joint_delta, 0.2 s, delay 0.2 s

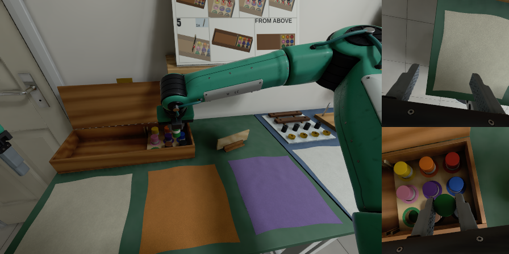R joints 119 25 -110 109 -98 73 -91, 605 -58 125, 50 -3 -86, -5 -100 0, 30. L joints 130 70 -107 120 112 -101 47, 440 354 179, 0 -1 -100, -6 -100 1, 76. Torso joints 455. Base. Head -12 36. Camera 140 -17 462, 79 -17 -59, -21 -98 0

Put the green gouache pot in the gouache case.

R481393506451500500560470 L500499500500501500500500 B500500500 E501500
